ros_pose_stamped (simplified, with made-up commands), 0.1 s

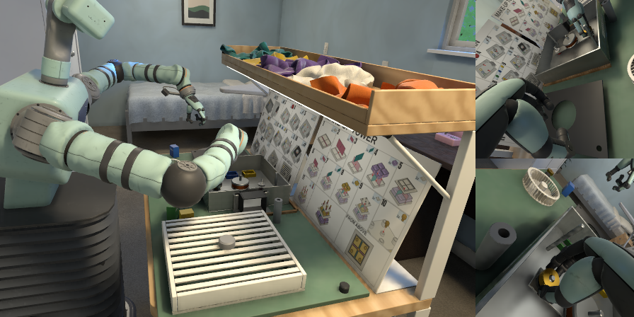R 512 -42 48, 0 -2 -100, -2 100 -2, 20, tips 12 24 104, 19 56 105, 4 57 105. L 498 285 146, 1 0 -100, -64 77 0, 19, tips 14 -17 90, 14 -61 92, 5 -36 62. Base. Camera 296 -978 521, 27 89 -37, 96 -27 4
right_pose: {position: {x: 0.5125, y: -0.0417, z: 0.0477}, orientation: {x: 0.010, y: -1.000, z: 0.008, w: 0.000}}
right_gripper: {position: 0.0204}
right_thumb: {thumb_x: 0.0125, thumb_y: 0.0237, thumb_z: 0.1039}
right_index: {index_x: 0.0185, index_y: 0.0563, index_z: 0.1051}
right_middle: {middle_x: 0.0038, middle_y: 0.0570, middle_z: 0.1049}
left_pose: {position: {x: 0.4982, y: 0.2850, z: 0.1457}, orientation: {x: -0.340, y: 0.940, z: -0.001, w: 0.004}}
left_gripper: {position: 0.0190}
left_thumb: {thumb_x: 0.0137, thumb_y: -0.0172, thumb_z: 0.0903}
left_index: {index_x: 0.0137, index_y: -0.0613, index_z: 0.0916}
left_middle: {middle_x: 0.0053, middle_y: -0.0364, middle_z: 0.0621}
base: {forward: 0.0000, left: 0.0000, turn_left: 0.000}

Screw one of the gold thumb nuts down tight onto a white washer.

right_pose: {position: {x: 0.5121, y: -0.0406, z: 0.0473}, orientation: {x: -0.228, y: -0.974, z: 0.004, w: -0.001}}
right_gripper: {position: 0.0049}
right_thumb: {thumb_x: 0.0145, thumb_y: 0.0381, thumb_z: 0.0999}
right_index: {index_x: 0.0175, index_y: 0.0457, index_z: 0.1022}
right_middle: {middle_x: 0.0039, middle_y: 0.0520, middle_z: 0.1037}
left_pose: {position: {x: 0.4985, y: 0.2852, z: 0.1455}, orientation: {x: -0.340, y: 0.940, z: 0.000, w: 0.004}}
left_gripper: {position: 0.0194}
left_thumb: {thumb_x: 0.0138, thumb_y: -0.0172, thumb_z: 0.0903}
left_index: {index_x: 0.0133, index_y: -0.0613, index_z: 0.0916}
left_middle: {middle_x: 0.0053, middle_y: -0.0365, middle_z: 0.0618}
base: {forward: 0.0000, left: 0.0001, turn_left: 0.000}
